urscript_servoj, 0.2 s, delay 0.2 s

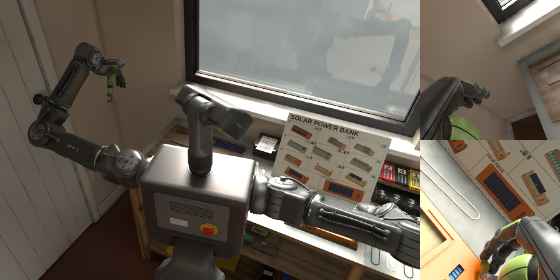R joints 64 113 -100 105 123 -21 -42, 280 -550 48, 2 1 -100, 99 12 2, 5, tips 14 38 123, 23 63 125, 6 54 124, -10 42 56, -22 42 51. L joints 109 83 -66 102 89 -97 18, 400 445 395, 0 0 -100, -100 0 0, 96, tips 15 12 123, 21 -106 124, 4 -106 125, -13 -107 122, -28 -104 102. Torso joints 388. Base. Camera -556 -154 1006, 77 17 -62, 24 -97 3
servoj([1.1162, 1.9782, -1.7430, 1.8347, 2.1404, -0.3594, -0.7405]) # right
rq_move(241) # right
set_thumb([0.014, 0.038, 0.123]) # right
set_index([0.023, 0.063, 0.125]) # right
set_middle([0.006, 0.054, 0.124]) # right
set_ring([-0.010, 0.042, 0.056]) # right
set_little([-0.022, 0.042, 0.051]) # right
servoj([1.9086, 1.4465, -1.1513, 1.7717, 1.5566, -1.6911, 0.3169]) # left
rq_move(0) # left
set_thumb([0.015, 0.012, 0.123]) # left
set_index([0.021, -0.106, 0.124]) # left
set_middle([0.004, -0.106, 0.125]) # left
set_ring([-0.013, -0.107, 0.122]) # left
set_little([-0.028, -0.104, 0.102]) # left
set_torso([0.388])
set_base([0.000, 0.000, 0.0000])

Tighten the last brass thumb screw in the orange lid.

servoj([0.7892, 1.9911, -1.5620, 1.9449, 1.5194, -0.1279, 0.1331]) # right
rq_move(255) # right
set_thumb([0.016, 0.045, 0.121]) # right
set_index([0.023, 0.060, 0.124]) # right
set_middle([0.006, 0.052, 0.123]) # right
set_ring([-0.011, 0.042, 0.056]) # right
set_little([-0.021, 0.041, 0.051]) # right
servoj([1.9067, 1.4498, -1.1524, 1.7739, 1.5575, -1.6874, 0.3164]) # left
set_torso([0.389])
set_base([0.000, 0.000, 0.0002])
